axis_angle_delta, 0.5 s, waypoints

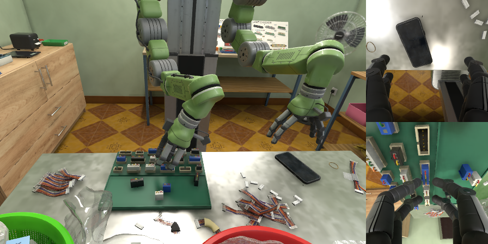R 515 -123 63, 1 -43 -90, 100 -2 1, 18, tips 18 -17 146, 18 17 147, -18 17 147, -18 -16 146. L 467 302 117, 0 0 -100, 0 -100 0, 126, tips 18 74 147, 18 -74 147, -18 -74 147, -18 74 147. Base. Camera 998 -104 490, -85 6 -51, 5 100 4

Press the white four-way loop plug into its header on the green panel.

right position: 8.7 -2.4 0.9; rotation: 0.86 0.34 0.38 1.9; gripper: 1.7; thumb: 0.0 0.0 0.0; index: 0.0 0.0 0.0; middle: 0.0 0.0 0.0; ring: 0.0 0.0 -0.1
left position: 0.0 0.0 0.0
base: 0.0 0.0 0.0
